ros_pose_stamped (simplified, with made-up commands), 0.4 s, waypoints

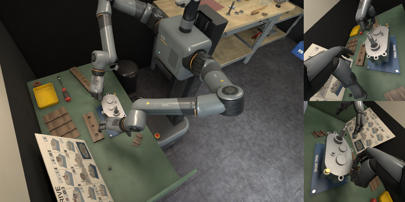R 545 -15 954, 1 -1 -100, 65 76 0, 0, tips 17 37 107, 24 51 108, 6 44 68, -13 41 60. L 560 220 979, 0 -1 -100, -64 77 -1, 96, tips 17 22 117, 30 -115 118, 6 -116 119, -19 -116 116. Base. Camera 689 599 1807, -37 -44 -82, -85 52 10
right_pose: {position: {x: 0.5449, y: -0.0152, z: 0.9539}, orientation: {x: 0.348, y: 0.937, z: -0.003, w: 0.005}}
right_gripper: {position: 0.0000}
right_thumb: {thumb_x: 0.0168, thumb_y: 0.0367, thumb_z: 0.1066}
right_index: {index_x: 0.0243, index_y: 0.0509, index_z: 0.1079}
right_middle: {middle_x: 0.0056, middle_y: 0.0439, middle_z: 0.0675}
right_ring: {ring_x: -0.0133, ring_y: 0.0410, ring_z: 0.0605}
left_pose: {position: {x: 0.5605, y: 0.2199, z: 0.9787}, orientation: {x: 0.338, y: -0.941, z: 0.003, w: 0.001}}
left_gripper: {position: 0.0960}
left_thumb: {thumb_x: 0.0168, thumb_y: 0.0216, thumb_z: 0.1171}
left_index: {index_x: 0.0301, index_y: -0.1149, index_z: 0.1180}
left_middle: {middle_x: 0.0056, middle_y: -0.1161, middle_z: 0.1192}
left_ring: {ring_x: -0.0189, ring_y: -0.1158, ring_z: 0.1161}
base: {forward: 0.0000, left: 0.0000, turn_left: 0.000}

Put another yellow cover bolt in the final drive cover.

right_pose: {position: {x: 0.5435, y: -0.0173, z: 0.9423}, orientation: {x: 0.348, y: 0.936, z: 0.044, w: 0.005}}
right_gripper: {position: 0.0001}
right_thumb: {thumb_x: 0.0168, thumb_y: 0.0350, thumb_z: 0.1074}
right_index: {index_x: 0.0242, index_y: 0.0531, index_z: 0.1084}
right_middle: {middle_x: 0.0056, middle_y: 0.0440, middle_z: 0.0699}
right_ring: {ring_x: -0.0133, ring_y: 0.0410, ring_z: 0.0625}
left_pose: {position: {x: 0.5606, y: 0.2196, z: 0.9787}, orientation: {x: 0.338, y: -0.941, z: 0.003, w: 0.001}}
left_thumb: {thumb_x: 0.0167, thumb_y: 0.0216, thumb_z: 0.1171}
left_index: {index_x: 0.0306, index_y: -0.1158, index_z: 0.1181}
left_middle: {middle_x: 0.0056, middle_y: -0.1155, middle_z: 0.1197}
left_ring: {ring_x: -0.0189, ring_y: -0.1152, ring_z: 0.1163}
base: {forward: -0.0002, left: 0.0000, turn_left: 0.000}
